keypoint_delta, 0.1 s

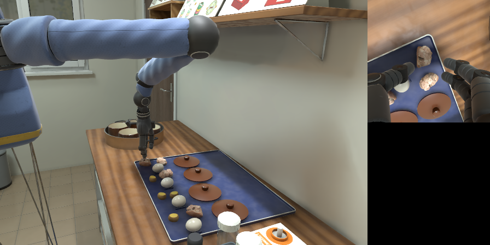R -173 512 1219, 2 98 18, 10 -19 98, 55, tips 0 -40 177, 15 38 178, -15 37 178. Base. Camera 599, 0 29 96, 100 -2 0

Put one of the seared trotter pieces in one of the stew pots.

R499506498500498505499500496t500501500i500500500m500500500 B500500500
